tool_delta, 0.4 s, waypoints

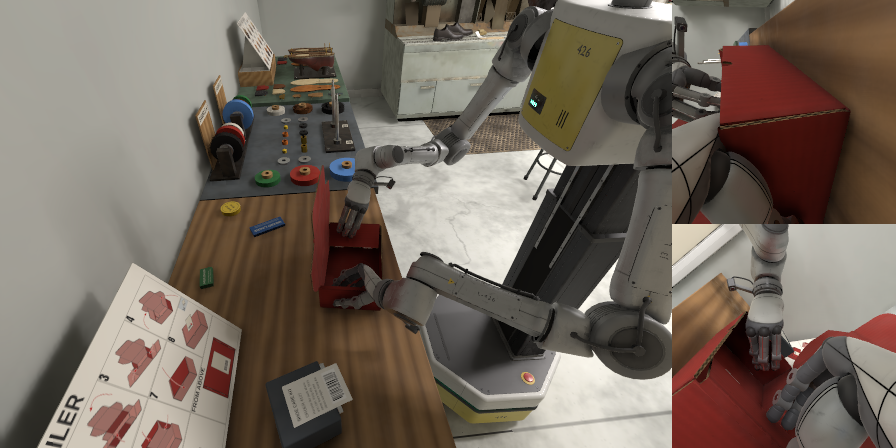R 22 634 694, -37 86 -36, -9 -42 -90, 42, tips 10 -3 134, 24 54 134, 6 57 135, -12 54 131. L -6 681 514, -82 57 8, -11 -1 -99, 6, tips 14 -23 133, 24 -45 132, 6 -46 133, -11 -52 131. Base. Camera 715, -2 65 76, 100 2 0

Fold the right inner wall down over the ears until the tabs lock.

R499494517517491493494t499506501i500500500m500500500r500501500 L504498505500496500495t499492499i499503499m500501500 B500500500
